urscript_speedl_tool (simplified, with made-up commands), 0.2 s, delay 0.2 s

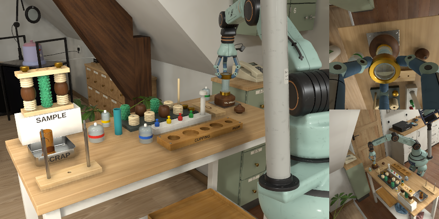R 285 338 1476, 1 100 0, -5 0 -100, 50, tips 0 -32 145, 29 17 146, -30 17 146. Base. Camera 482, 0 33 95, 100 1 0

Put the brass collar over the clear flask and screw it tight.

speedl(in_tool([0.000, 0.000, 0.099, 0.00, 0.00, 0.00]), a=5)
rq_move(192)
set_thumb([0.000, 0.000, 0.000])
set_index([0.000, 0.000, 0.000])
set_middle([0.000, 0.000, 0.000])
set_base([0.000, 0.000, 0.00])
